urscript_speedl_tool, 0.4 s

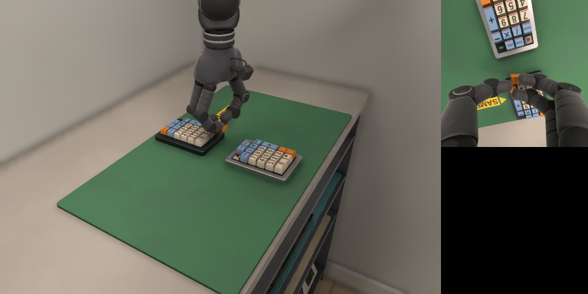R -6 401 700, 0 100 0, -77 0 -64, 3, tips 0 -15 159, 15 15 161, -15 6 158. Base. Camera 458, -1 55 83, 100 1 0

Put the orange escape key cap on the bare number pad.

speedl(in_tool([0.094, 0.013, -0.001, 0.01, 0.00, 1.52]), a=5)
rq_move(255)
set_thumb([0.000, 0.000, 0.000])
set_index([0.000, 0.000, 0.000])
set_middle([0.000, 0.000, 0.000])
set_base([0.000, 0.000, 0.000])
